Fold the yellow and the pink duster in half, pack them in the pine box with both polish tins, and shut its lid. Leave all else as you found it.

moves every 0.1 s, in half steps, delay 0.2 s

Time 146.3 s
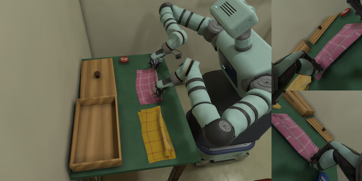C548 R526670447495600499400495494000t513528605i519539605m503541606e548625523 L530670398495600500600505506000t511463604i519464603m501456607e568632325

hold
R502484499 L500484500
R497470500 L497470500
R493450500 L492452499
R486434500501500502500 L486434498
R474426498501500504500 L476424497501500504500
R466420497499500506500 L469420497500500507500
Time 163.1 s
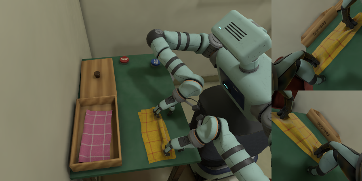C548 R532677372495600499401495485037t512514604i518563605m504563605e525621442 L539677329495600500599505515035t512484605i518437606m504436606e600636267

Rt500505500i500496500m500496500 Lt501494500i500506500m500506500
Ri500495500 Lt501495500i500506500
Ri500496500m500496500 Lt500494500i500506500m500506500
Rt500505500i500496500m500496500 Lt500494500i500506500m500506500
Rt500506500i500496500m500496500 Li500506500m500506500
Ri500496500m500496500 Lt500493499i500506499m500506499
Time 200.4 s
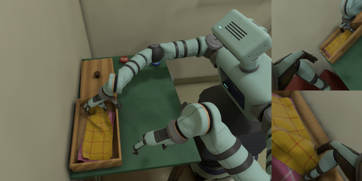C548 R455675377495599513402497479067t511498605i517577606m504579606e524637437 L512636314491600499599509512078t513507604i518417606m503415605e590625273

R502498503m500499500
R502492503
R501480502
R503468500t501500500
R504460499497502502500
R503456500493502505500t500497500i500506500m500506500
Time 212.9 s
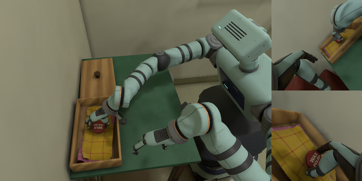C548 R461672354493600499401493488055t512507605i518578607m503573606e530636420 L512636314491600499599509513078t513507604i518417606m503415605e590625272

R502446503i500508497
R506432505i500509497e508462490
R515436518501496502500t500497500
R524448537500490500500i500506498
R537468562500484497500
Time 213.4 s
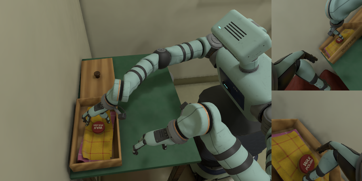C548 R461660354493600499401493487079t512493604i518584606m503586605e529628421 L512636314491600499599509513078t513507604i518417606m503415605e590625272

R549486583500478497500i500503499
R554496591500474497500
R557496592502474496500i501500500
R557496592502474496500i501500500
R557498592502474496500i500501500
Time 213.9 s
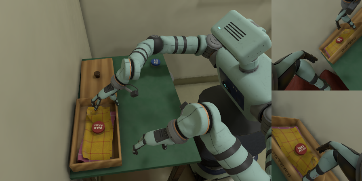C548 R473655373493600498405493469080t512493604i518586605m503586605e523630453 L512636314491600499599509512078t513507604i518417606m503415605e590626272

R557498592504474495500
R556496593504476495500
R556498593502476496500
R557500592502474496500
R557502592502474496500
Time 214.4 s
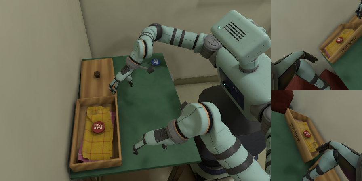C548 R487654396494600499414494449080t512493604i518586605m503586605e529631478 L512636314491600499599509512078t513507604i518417606m503415605e590626272

R556504590502474496500
R556504590502474496500
R556504590501474494500
R556504593503474493500
R557506592504474495500
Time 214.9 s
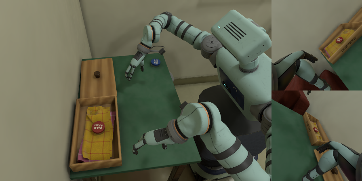C548 R502656420496600498429496430080t512493604i518587605m503586605e547628505 L512636314491600499599509512078t513507604i518417606m503415605e590626272

R558506589502474496500
R556504590502474496500e616418511
R554502591502474499500e601448505
R554506587500476497500e587474505
R547516577500482497500e565498508
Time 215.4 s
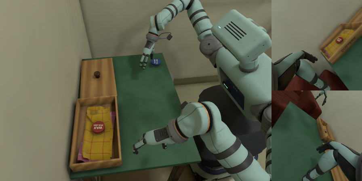C548 R519658447499600500450499413080t512493604i518587605m503586605e587605517 L512636314491600499599509512078t513507604i518417606m503415605e590626272

R540524564500488497500e547516511
R529524545e527518510
R517518525e509512506
R508508511
hold
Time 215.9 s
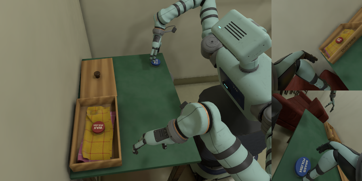C548 R529663464500600499461499408080t512493604i518587605m503586605e601606519 L512636314491600499599509512078t513507604i518417606m503415605e590626273

R503498500
hold
hold
hold
R500496497
R499496496
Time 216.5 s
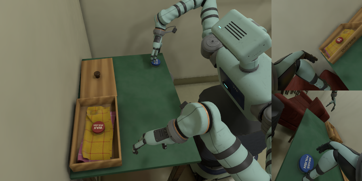C548 R530664465500600500461500408080t512493604i518587605m503586605e602606519 L512636314491600499599509512078t513507604i518417606m503415605e590626273

hold
hold
R503508500t500502500i500499500m500498500
R504522499t500505500i500496500m500495500
R504534499t500505500i500495500m500494500
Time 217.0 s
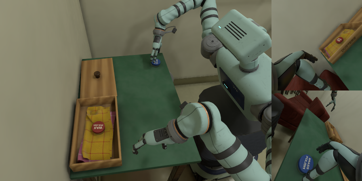C548 R530665465500600500461500408080t512493604i518586605m503586605e601606519 L512636314491600499599509512078t513507604i518417606m503415605e590626273

R503542500t500505500i500495500m500495500
R502536499t500505500i500495500m500495500
R502522499t500505500i500495500m500495500
R503508500t500505500i500495500m500495500
Rt500505500i500495500m500495500
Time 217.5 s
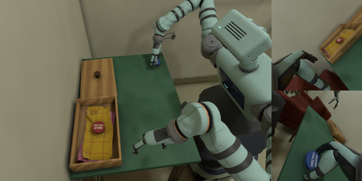C548 R530675464500600500461500408065t513500604i518579605m503578605e598607519 L512636314491600499599509512078t513507604i518417606m503415605e590626272

Rt500505500i500495500m500495500
Rt500505500i500495500m500495500
Rt500505500i500495500m500495500
Rt500499500i501500500m500495500
Rt500504500i500498500m500499500
Rt500510500i500495500m500499500
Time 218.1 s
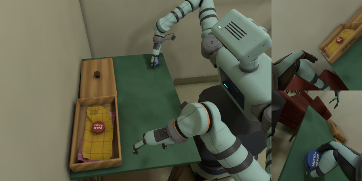C548 R530676464500600500461500408052t513506604i518572605m503570605e598607519 L512636314491600499599509512078t513507604i518417606m503415605e590626272

Rt501515499i499492500m500498500
Rt501513499
R502494499t501513499i500491499m500495499
R502486499
R500476497t500512499
R496462488501504502500
R489456478500510500500
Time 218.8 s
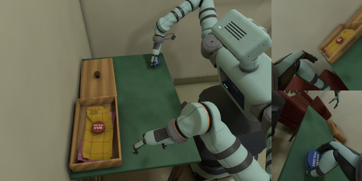C548 R530674464500600500461500408049t513508605i518571605m503570605e599607519 L512636314491600499599509512078t513507604i518417606m503415605e590626272

R479462463498520501500
R471472452498530501500
R464480445498534501500
R457484439497534502500
R448484436498532504500
